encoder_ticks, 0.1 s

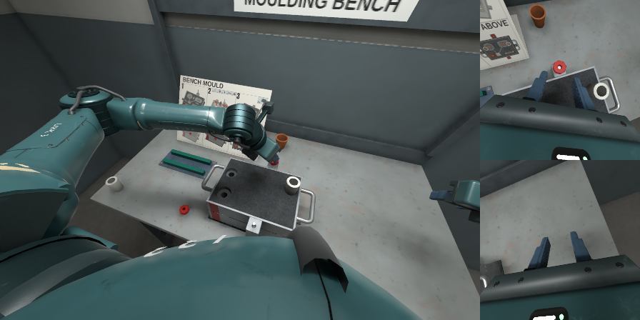R joints 74 85 -84 123 -126 61 57, 460 -382 213, 57 -9 -82, -15 -99 1, 40. L joints 79 40 -89 118 -128 67 55, 480 63 202, 50 -28 -82, -49 -87 0, 47. Torso joints 436. Base. Camera 104 26 582, 63 22 -74, 33 -95 0
2895,3010,1097,3453,617,2746,2696,40,2942,2498,1041,3389,589,2812,2671,47,436,0,0,2048

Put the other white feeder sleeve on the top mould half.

2895,3010,1097,3453,617,2746,2696,40,2942,2498,1041,3389,589,2812,2671,47,436,0,0,2059
